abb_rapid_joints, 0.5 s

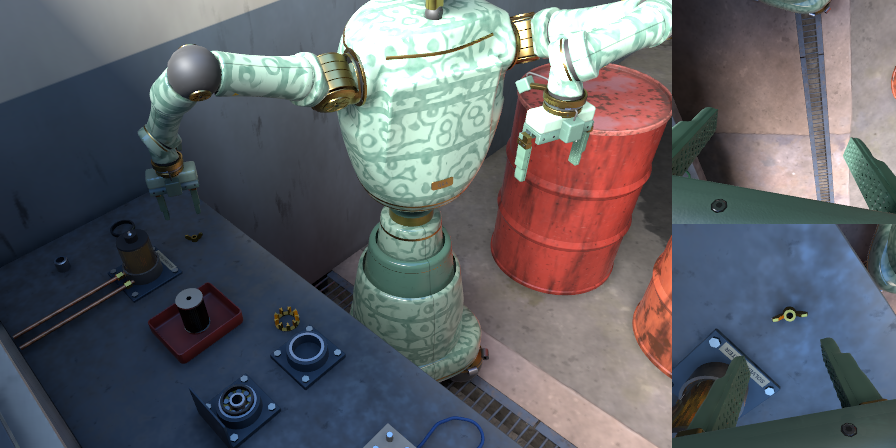R joints 150 56 85 112 62 50 10, -47 -602 106, 1 0 -100, 10 99 0, 62. L joints 122 22 -97 100 -100 108 -137, 406 56 328, 0 0 -100, 0 100 0, 110. Torso joints 340. Base. Camera 1077 -598 958, -71 24 -66, 37 93 -5
T_ROB_R: MoveAbsJ [150.1,56.0,85.0,112.3,61.5,49.5,9.8], vmax, fine, tool0;
T_ROB_R: g_MoveTo 62.4;
T_ROB_L: MoveAbsJ [122.4,21.5,-96.7,100.4,-99.7,107.9,-137.2], vmax, fine, tool0;
T_ROB_L: g_MoveTo 110.0;
Set_torso [340.2];
Set_base [0.0,0.0,0.0];

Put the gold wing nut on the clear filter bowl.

T_ROB_R: MoveAbsJ [147.1,62.9,91.8,110.5,70.7,44.0,7.1], vmax, fine, tool0;
T_ROB_L: MoveAbsJ [122.3,21.6,-96.7,100.5,-99.8,107.8,-137.2], vmax, fine, tool0;
Set_base [0.0,0.1,0.0];
